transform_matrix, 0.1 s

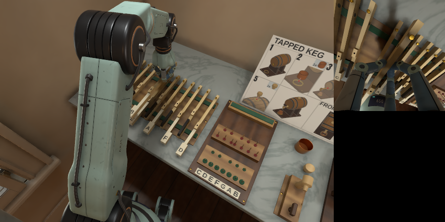R 531 -39 95, -1 1 -100, -39 -92 -1, 6, tips 0 -15 146, 5 7 143, -5 7 143. Base. Camera -52 -169 743, 54 12 -84, 17 -98 -2
matrix: 0.923 -0.386 -0.006 0.531 -0.386 -0.923 0.008 -0.039 -0.009 -0.005 -1.000 0.095; gripper: 0.006; thumb: 0.000 -0.015 0.146; index: 0.005 0.007 0.143; middle: -0.005 0.007 0.143
base: 0.000 0.000 0.000

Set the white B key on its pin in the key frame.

matrix: 0.926 -0.378 -0.014 0.511 -0.378 -0.926 0.017 -0.088 -0.019 -0.010 -1.000 0.095; gripper: 0.011; thumb: 0.000 0.007 0.133; index: -0.015 -0.009 0.126; middle: 0.015 -0.008 0.126
